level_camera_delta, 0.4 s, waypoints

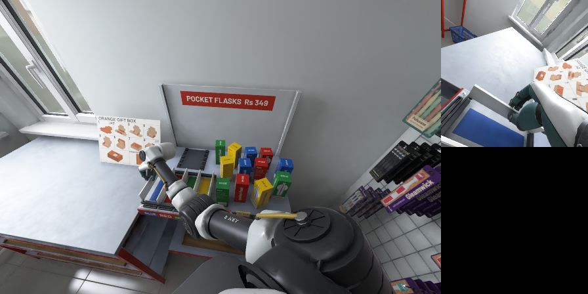R -353 611 465, -7 100 -1, -98 -6 18, 1, tips 15 38 124, 24 53 125, 6 54 125, -10 42 57, -22 42 51. Base. Head -40 40. Camera 674, 0 65 76, 100 0 0

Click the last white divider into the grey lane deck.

R501509503502500500499t501507498i499495499m500496498r500499501l500500500 B500500500 E501500
